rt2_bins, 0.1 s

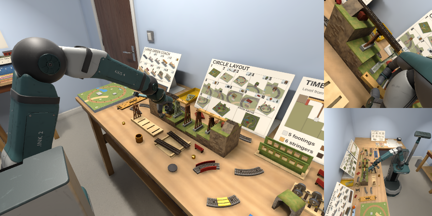R 251 -530 92, -1 0 -100, 33 -94 0, 3, tips 18 33 107, 18 57 108, 7 44 64. Base. Camera -361 -154 562, 74 -43 -51, -53 -84 -7

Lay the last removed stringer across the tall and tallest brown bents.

0 118 114 137 128 128 122 255 128 128 128 128 128 128 128 129 128 128 128 128
